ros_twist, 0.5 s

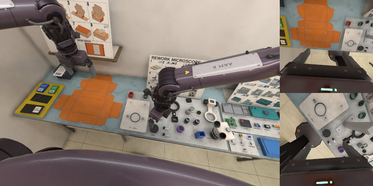R 376 -39 206, 0 0 -100, 87 -50 0, 110. L 474 353 360, 0 0 -100, -1 -100 0, 110. Base. Camera 128 14 766, 56 9 -82, 16 -99 0

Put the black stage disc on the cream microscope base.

right_twist: {linear: {x: 0.000, y: 0.001, z: -0.092}, angular: {x: 0.00, y: 0.00, z: 0.00}}
right_gripper: {position: 0.110}
left_twist: {linear: {x: 0.000, y: -0.001, z: -0.092}, angular: {x: 0.00, y: 0.00, z: 0.00}}
left_gripper: {position: 0.110}
cmd_vel: {linear: {x: 0.000, y: 0.000}, angular: {z: 0.000}}
